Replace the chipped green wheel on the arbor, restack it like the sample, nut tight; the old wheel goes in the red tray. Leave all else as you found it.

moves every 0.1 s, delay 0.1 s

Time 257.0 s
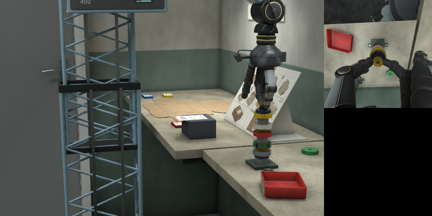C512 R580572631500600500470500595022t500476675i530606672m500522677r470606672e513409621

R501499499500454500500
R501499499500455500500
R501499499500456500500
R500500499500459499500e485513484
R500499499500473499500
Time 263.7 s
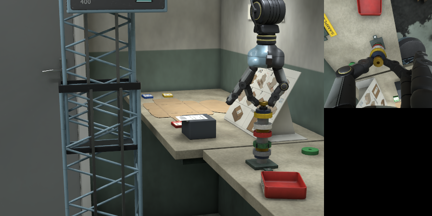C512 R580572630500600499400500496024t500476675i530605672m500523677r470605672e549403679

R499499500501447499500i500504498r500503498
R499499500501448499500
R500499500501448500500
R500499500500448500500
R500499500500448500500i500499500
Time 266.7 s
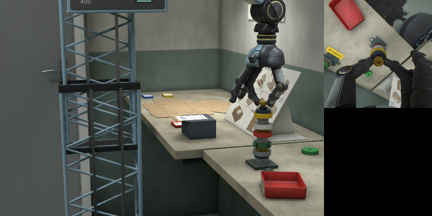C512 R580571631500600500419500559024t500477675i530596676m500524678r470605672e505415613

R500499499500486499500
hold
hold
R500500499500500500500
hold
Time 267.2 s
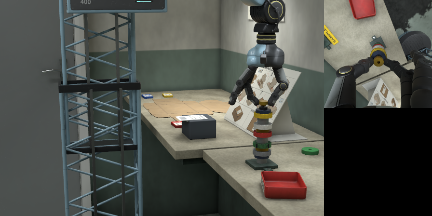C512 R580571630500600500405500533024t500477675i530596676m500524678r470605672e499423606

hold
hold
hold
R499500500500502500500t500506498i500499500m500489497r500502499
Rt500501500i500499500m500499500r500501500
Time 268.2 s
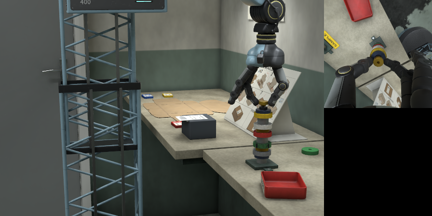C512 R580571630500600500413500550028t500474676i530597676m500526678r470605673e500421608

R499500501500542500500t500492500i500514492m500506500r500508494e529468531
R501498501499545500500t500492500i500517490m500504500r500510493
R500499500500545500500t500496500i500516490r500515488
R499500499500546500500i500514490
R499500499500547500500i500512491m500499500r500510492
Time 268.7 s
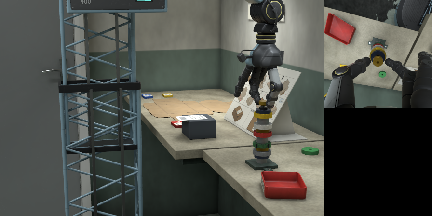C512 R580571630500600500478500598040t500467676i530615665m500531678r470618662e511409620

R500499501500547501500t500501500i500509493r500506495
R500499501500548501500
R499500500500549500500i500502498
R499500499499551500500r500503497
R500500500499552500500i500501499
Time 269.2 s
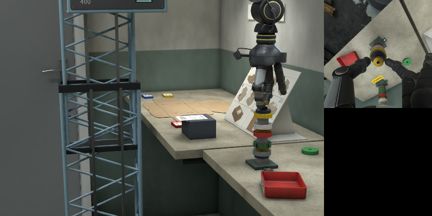C512 R580571630500600500557500582039t500468676i530624658m500530678r470621660e517405628

R500500501500552500500
R499499500500552500500
R499499500500552500500
R500500501499551500500
R500500501499551501500
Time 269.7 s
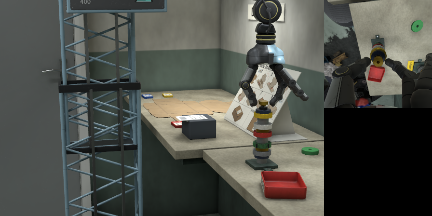C512 R580571630501600500600499499039t500468676i530624657m500530678r470622659e526400640

R500500500500552501500
R500499499500552500500
R499500500499552500500
R499500501499552500500
R500500501499551500500
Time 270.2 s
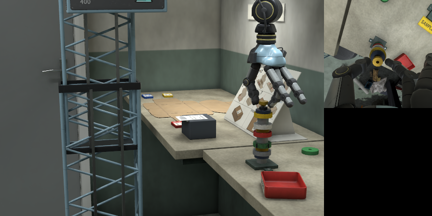C512 R580571630500600500546500411039t500468676i530624657m500530678r470622659e535398654

R500500500500551500500
R500500500500552500500
R499500500499552500500
R500500501499551501500
R500500500500551501500
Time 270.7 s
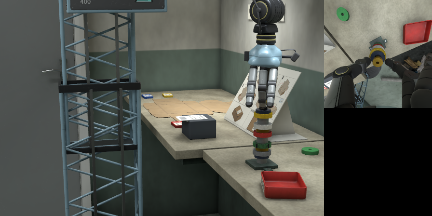C512 R580571630500600500461500408039t500468676i530624657m500530678r470622659e540399663

R500500499499552500500
R500499500499552500500
R500499501499552500500
R500500500499552500500
R499501500500551500500
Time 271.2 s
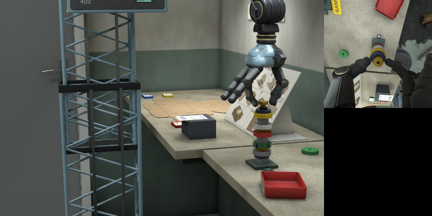C512 R580571630500600500400500491039t500468676i530624657m500530678r470622659e549402679

R500500500500550500500
R500499500499546501500
R500500500499529501500
hold
R499500498500501500500
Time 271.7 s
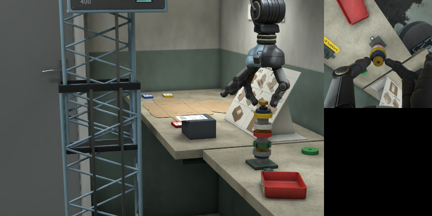C512 R580571630500600500415500553039t500468676i530624657m500530678r470622659e553406688

hold
Rt500502500m500498500r500503498
R500499501t500506500m500495500
Rt500509500m500491500
Rt500505500m500495500
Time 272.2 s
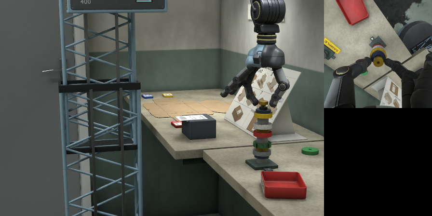C512 R580571630500600500415500552033t500471676i530624657m500527678r470624658e553406688

Rt500505500m500499500
Rt500502499m500496498
Rt500507498i500496504m500488496r500495504
Rt500511496i500493506m500481493r500493506
R500500500500498500500t500512496i500493506m500479493r500493506
R500500500500489500500t500512496i500492506r500492506
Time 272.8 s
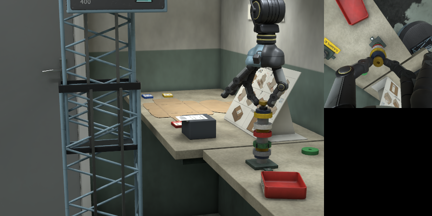C512 R580571630500600500415500552025t500475676i530620661m500523678r470620661e553406688

R500499500500478500500i500492506r500492506
R500499500501464500500i500492506r500492506
R500500500501453500500i500492505r500492505
R500500500501448499500i500492505r500492505
R499499500500447499500i500493504r500492505
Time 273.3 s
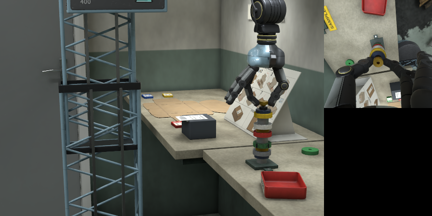C512 R580571630499600500400499494024t500476676i530608670m500523678r470608669e550403681

R499499500500447499500i500493504r500492505
R499500500501448500500i500494503m500481493r500492504
R499500500501448500500
R499499500501448500500i500496502
R499499500501448500500i500496502r500497501
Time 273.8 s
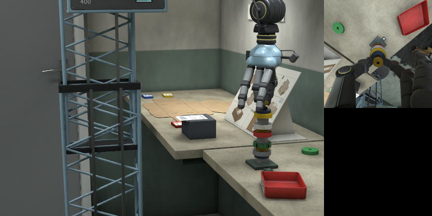C512 R580571630500600500459500409024t500475676i530599674m500523678r470597675e542399666

R499500500501448500500
R499500500501448500500
R499499500501448500500
R499499500501448499500
R499500500501448499500
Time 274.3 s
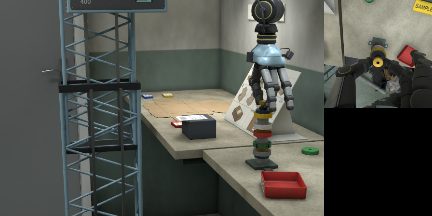C512 R580571630500600500544500410024t500475676i530596676m500523678r470595676e537398657

R499500499500448500500
R499499499500448500500
R499499499501448500500e483504474
R499500499501448500500
R500499499501448500500
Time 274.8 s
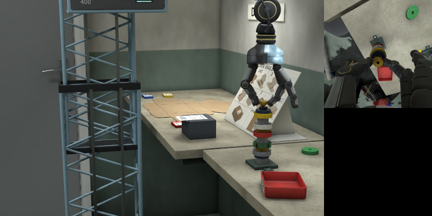C512 R580571630500600500600500497024t500475676i530596676m500523678r470595676e527399643

R500499500500448500500
R500500499500448500500
R500499499500448500500
R500499499501448500500
R500500500501450500500
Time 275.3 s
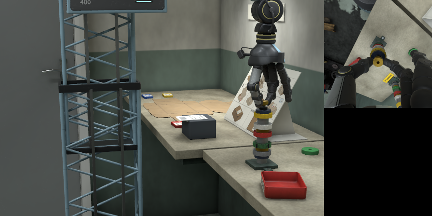C512 R580571631500600500566500575024t500475676i530596676m500523678r470595676e521402633

R500499500500451500500
R500499500500452500500
R500500500500453500500e483513478
R500499500500454500500
R500499500500455500500
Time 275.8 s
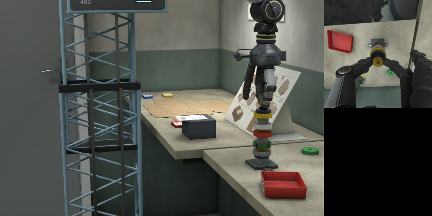C512 R580571630500600500472500596024t500475676i530596676m500523678r470595676e510410619

R500499500501455500500
R500499500501455500500
R500499500500455500500e484517482
R500500501500456500500e482520480
R500499500500470500500e486516485
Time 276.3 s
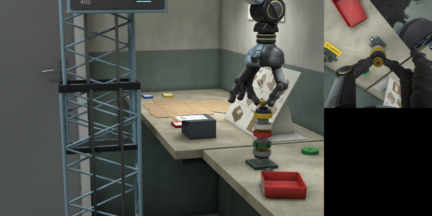C512 R580571630500600500410500544024t500475676i530596676m500523678r470595676e502418610

R500499500500487500500
hold
hold
R500499500500501499500i500499500m500483494
Rt500505498m500492498
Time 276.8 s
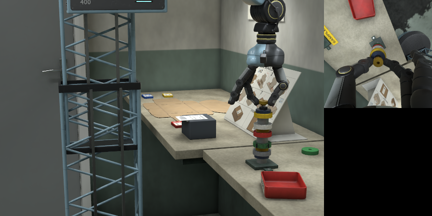C512 R580571630500600500406500533024t500476676i530596676m500523678r470595676e501420609

R499499501500502500500t500499500i500501500m500500501
R499500501500504500500i500501500m500501500
R500500500500512500500t500499500
R500500500500522500500m500501499
R499500500500533500500t500498500m500501500e516482517
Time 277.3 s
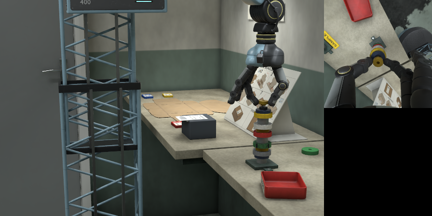C512 R580571630500600500411500545028t500474676i530596676m500525678r470595676e501419609

R499500500500540500500t500494500i500505497m500505500r500505497
R501499501500544500500t500494500i500515491m500505500r500516491
R500499500500545500500i500517490r500517491
R499499499499545500500t500498500i500518488r500521487
R499500500499546500500i500515489r500515489
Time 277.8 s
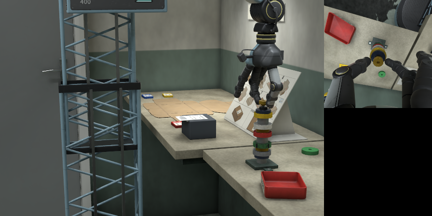C512 R580571630500600500468500595039t500468676i530611668m500530678r470610668e509411617

R500500501500547500500i500511491r500511491
R500499500500549500500r500506495
R499500499500550501500
R499499500500550500500
R500500501500551500500i500501499
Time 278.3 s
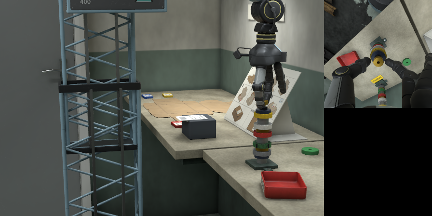C512 R580571630500600500555500583039t500468676i530624658m500530678r470624657e517405628

R499500500500552500500
R500499500499552501500
R500499500499552501500
R500500501500552500500
R499500500500552500500r500500499
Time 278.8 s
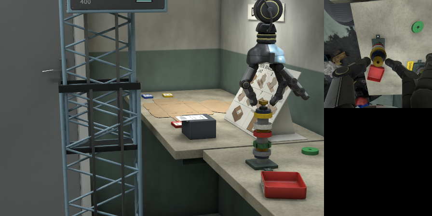C512 R580571630500600500600500491039t500468676i530625657m500530678r470624657e527399642

R499499500499552500500
R500499500499551500500r500501499
R500500501499551500500
R499500500500552500500
R499500500500552500500
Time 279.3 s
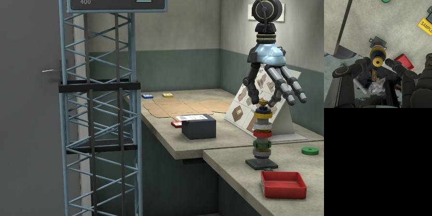C512 R580571630500600500548500412039t500468676i530625657m500530678r470625656e534398653

R500500500500552500500
R500500501499551501500
R500500501499551501500
R500500501499552500500
R500499500499552500500
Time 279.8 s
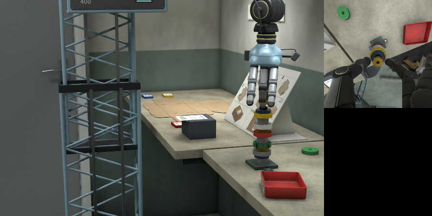C512 R580571630500600500454500411039t500468676i530625657m500530678r470625657e541399665

R500499499500552500500
R500500500500551500500
R500500500499551501500
R500500500499552501500
R500500501499552500500
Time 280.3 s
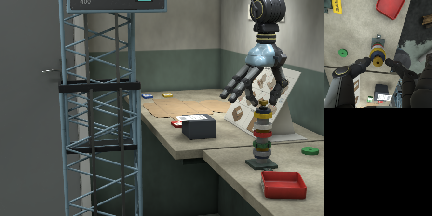C512 R580571630500600500401500489039t500468676i530625657m500530678r470625657e548402678

R499500500499551500500
R499499499499547500500
R500499500500530500500
R500500500500511500500
hold
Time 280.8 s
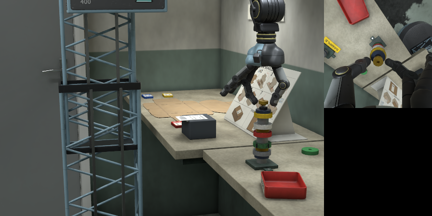C512 R580570630500600500415500552039t500468676i530625657m500530678r470625657e552405687

hold
Rt500502500m500499500
Rt500506500m500495500
Rt500509500m500492500
Rt500506500m500494500
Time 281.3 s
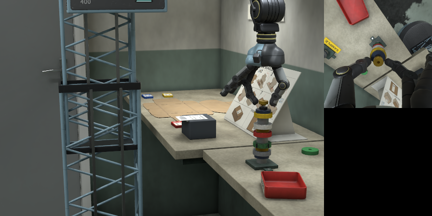C512 R580571630500600500415500552031t500472676i530625657m500526678r470625657e552405687

Rt500506500m500495500
Rt500503499m500495499r500499501
Rt500509497i500495504m500486495r500494505
Rt500515494i500493506m500476490r500493506
R500500500500499500500t500517493i500492506m500474489r500493506
R500500500500491500500t500517493i500492506m500473489r500492506
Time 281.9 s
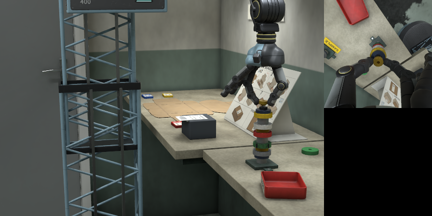C512 R580571630500600500414500552024t500476676i530620661m500523678r470620661e552405687

R499499500500479500500i500492506r500492506
R499499500500464500500i500492505r500492506
R499499500500454500500i500492505r500492505
R499499500501449500500i500492505r500492505
R499499500501447500500i500492505r500492505
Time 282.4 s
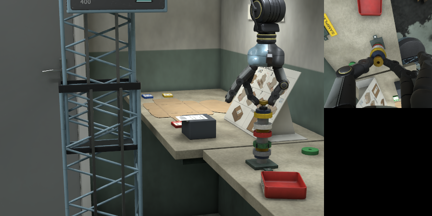C512 R580571630500600499400500496023t500476675i530608669m500523678r470608670e548402679

R499499499501447500500i500492504r500492505
R499499500501448499500i500492504
R499499500501448499500i500493504r500497501
R499499499500448500500
R499499499500448500500i500497502r500499500
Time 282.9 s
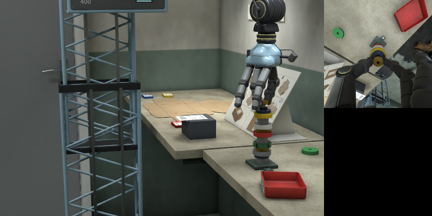C512 R580571630500600500448500414023t500476675i530597675m500522678r470599675e542398666

R499499500501448500500m500475490r500497501
R499499499501448500500
R499499499501448500500r500496502e484499473
R499499500501448500500
R499499499501448500500
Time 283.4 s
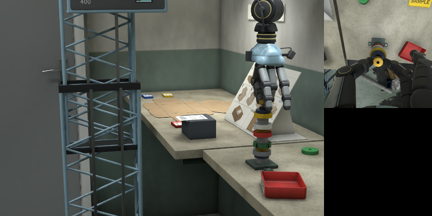C512 R580571630500600499543500410023t500476675i530595676m500522678r470596676e534398654

R499499500501448500500
R499499500501448500500
R499500499501448500500
R499499499501448500500
R499499500501448500500
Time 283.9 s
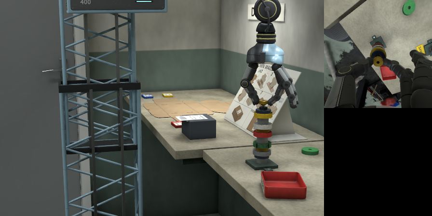C512 R580571630500600500599500485023t500476675i530595676m500522678r470594677e527399642

R499500500501447500500
R500499499500448500500
R500499499500448500500
R500499500500449500500
R499499499501450500500
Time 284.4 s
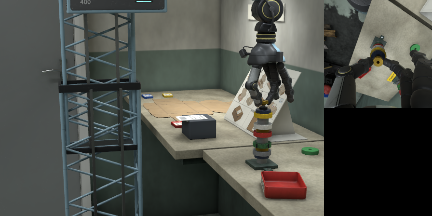C512 R580571630500600500574500567023t500476675i530595676m500522678r470594677e520402632

R499499499501451500500
R500499500500452500500
R500499500500453500500
R500499500500454500500
R499499500500455500500
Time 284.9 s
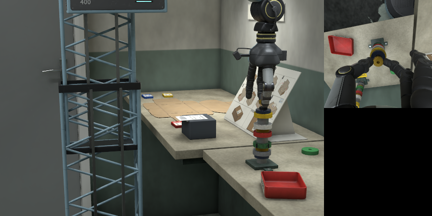C512 R580570630500600500492500600023t500476675i530595676m500523678r470594677e512408621

R499499500500455500500
R500499500500456500500e487512485
R499499500500456500500e483517481
R499500500500456500500e482519480
R500500500501467500500e484518483
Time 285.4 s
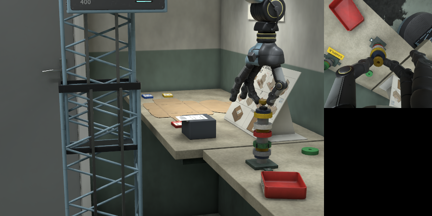C512 R580570630500600500415500553023t500476675i530595676m500523678r470594677e502417610

R500498500501484500500
hold
hold
hold
hold
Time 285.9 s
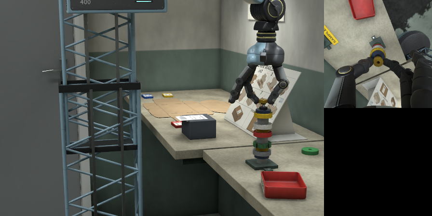C512 R580570630500600500406499533023t500476675i530595676m500523678r470594677e500420608

R500492501
R499485502
R498484504
R496488508
R492495515500499500500
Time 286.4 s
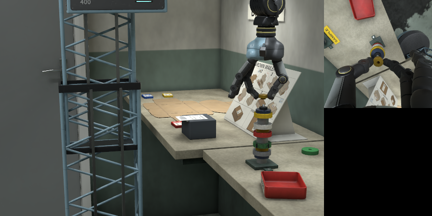C512 R579565632500600500406500533023t500476675i530595676m500523678r470594677e498415609

R489504523500497500500e504496504
R486514530500496500500e510502505
R484521533500496500500e514506506
R485530531500495500500e518512506
R487537527500495500500e522521506
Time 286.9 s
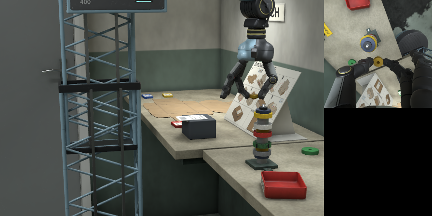C512 R572571646500600500404500528023t500476675i530595676m500523678r470594677e504416612

R489543522500497500500e522528504
R491546517
R494548512500499500500
R496549509e518538503
R497549506e515542502
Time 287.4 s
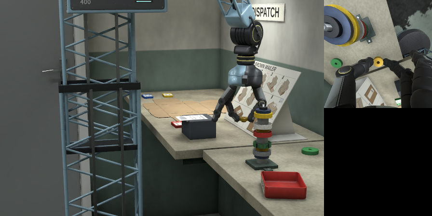C512 R568595655500600500403500523023t500476675i530595676m500523678r470594677e516434614

R497547504e511540501
R498540502
R499531501
R500521500
R500513500
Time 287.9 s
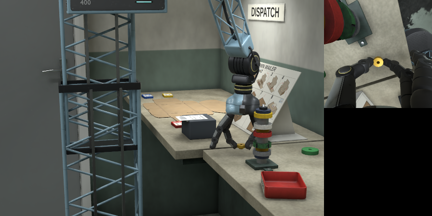C512 R567617657499600500403499523023t500476675i530595676m500523678r470594677e521451616

R499509500
R500507500
R500504500
hold
hold
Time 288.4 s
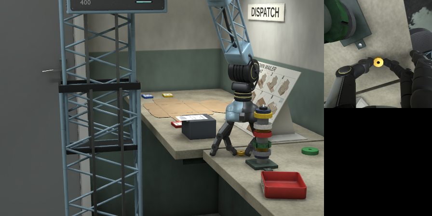C512 R567621657500600500403500523023t500477675i530595676m500523678r470594677e522453616

R500500500
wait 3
Rt500510497m500483494
Rt500502499m500497499
Rt500499500m500501500
hold
Rt500499500
Rt500499500m500501500
Rt500496500m500504500
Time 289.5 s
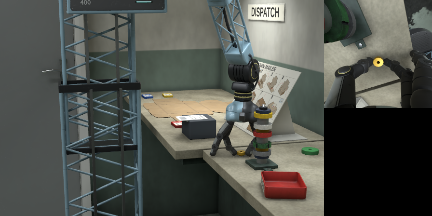C512 R567621657500600500403500523027t500475675i530595676m500525678r470594677e522453616

Rt500491500i500514493m500509500r500514493
Rt500489500i500517491m500509500r500519490
Rt500489500i500521487m500508500r500518489
Rt500492500i500517487m500506500r500512491
Ri500514489r500512489
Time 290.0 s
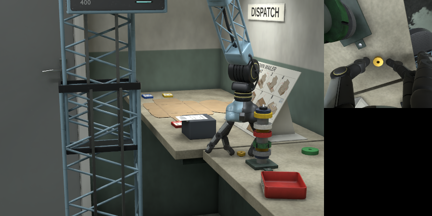C512 R567621657500600500403500523047t500464675i530614666m500534678r470612667e522453616

Rt500505500i500507495m500492499r500512490
Rt500514498i500496503m500481496r500507494
Rt500520496i500493506m500472492r500499500
Rt500500501i500503497m500504501r500505495
R500498500t500494502m500513504r500506495
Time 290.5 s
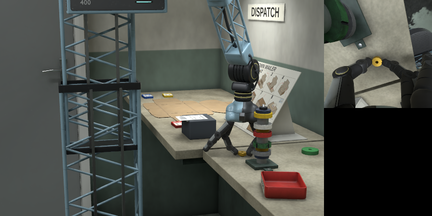C512 R567621657500600500403500523026t500472674i530619662m500521675r470613666e522453616

R499495500t500492502m500515504
R499493500t500495501m500507501
R500492500t500498500m500501500r500505496
R500493500r500505496
R500496500r500505496
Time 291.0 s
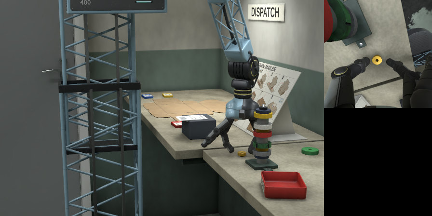C512 R567617657500600500403500523045t500465676i530624657m500533678r470620661e521450616

Rr500505496
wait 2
Rt500499501i500499501m500501501r500500499
Rt500488504i500493506m500513503r500496503
Rt500466506i500481514m500527504r500483512
Rt500451501i500472518m500546501r500475515
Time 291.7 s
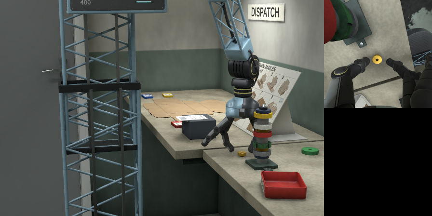C512 R567617657500600500403500523050t500463677i530623658m500536680r470620662e521450616

Rt500456498i500475515m500545497r500479512
Rt500470494i500482509r500489504
Rm500515496r500498499
Rt500492497r500500498
Rt500495498
